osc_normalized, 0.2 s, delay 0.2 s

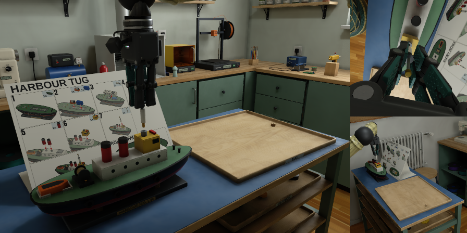R 768 -171 241, -1 0 -100, 93 -37 -1, 13. Camera 363 333 407, 50 -80 -31, -85 -53 -1

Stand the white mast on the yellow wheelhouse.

[0.004, 0.005, -0.020, 0.014, 0.000, 0.014, 1.00]
